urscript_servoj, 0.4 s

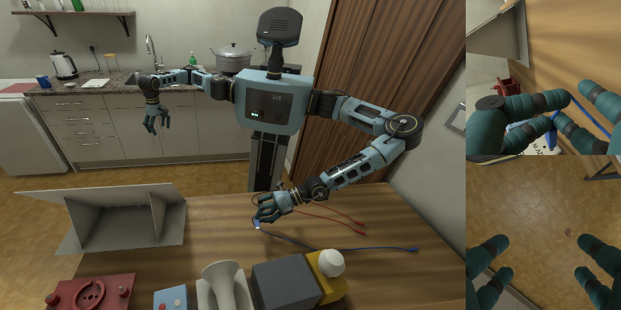R joints 95 126 -85 127 92 -98 14, 236 -500 171, 0 -1 -100, 98 -22 0, 64, tips 19 -40 131, 19 40 131, -19 40 131, -19 -39 131. L joints 103 55 -136 114 57 7 20, 486 76 93, 40 -78 -48, -18 45 -88, 11, tips 19 40 131, 19 13 111, -19 1 124, -19 17 131. Torso joints 727. Base. Camera 942 157 697, -74 -28 -61, -36 93 2
servoj([1.6531, 2.1943, -1.4891, 2.2117, 1.6123, -1.7149, 0.2398]) # right
rq_move(110) # right
set_thumb([0.019, -0.040, 0.131]) # right
set_index([0.019, 0.040, 0.131]) # right
set_middle([-0.019, 0.040, 0.131]) # right
set_ring([-0.019, -0.039, 0.131]) # right
servoj([1.7981, 0.9514, -2.3656, 1.9978, 1.0007, 0.1214, 0.3495]) # left
rq_move(231) # left
set_thumb([0.019, 0.040, 0.131]) # left
set_index([0.019, 0.013, 0.111]) # left
set_middle([-0.019, 0.001, 0.124]) # left
set_ring([-0.019, 0.017, 0.131]) # left
set_torso([0.727])
set_base([0.000, 0.000, 0.0000])

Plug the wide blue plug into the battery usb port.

servoj([1.6473, 2.1982, -1.4887, 2.2130, 1.6135, -1.7091, 0.2374]) # right
rq_move(109) # right
set_index([0.019, 0.040, 0.132]) # right
set_middle([-0.019, 0.041, 0.131]) # right
set_ring([-0.019, -0.040, 0.131]) # right
servoj([1.7352, 0.7448, -2.3742, 1.7769, 0.8247, 0.4180, 0.5244]) # left
rq_move(232) # left
set_index([0.019, 0.014, 0.111]) # left
set_middle([-0.019, 0.009, 0.120]) # left
set_ring([-0.019, 0.000, 0.124]) # left
set_torso([0.728])
set_base([0.000, 0.000, -0.0005])
